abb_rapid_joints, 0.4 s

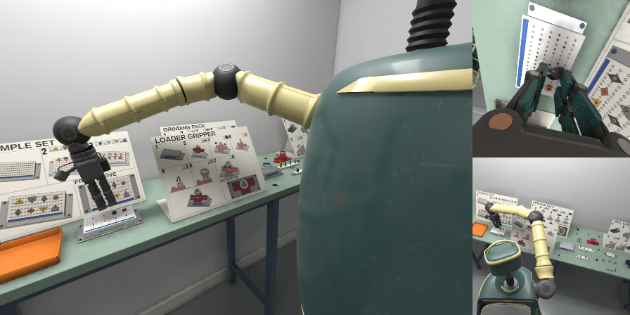R joints 112 -7 62 70 121 82 -10, 758 240 963, -6 -17 -98, 97 -24 -2, 22. Torso joints 603. Base. Camera 35 418 1276, 64 -72 -28, -75 -66 -2
MoveAbsJ [111.6,-6.7,62.2,69.8,121.3,82.0,-10.2], vmax, fine, tool0;
g_MoveTo 22.4;
Set_torso [602.6];
Set_base [0.0,0.0,0.0];

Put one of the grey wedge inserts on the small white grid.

MoveAbsJ [110.2,-6.8,61.4,69.5,120.1,80.7,-10.2], vmax, fine, tool0;
g_MoveTo 18.4;
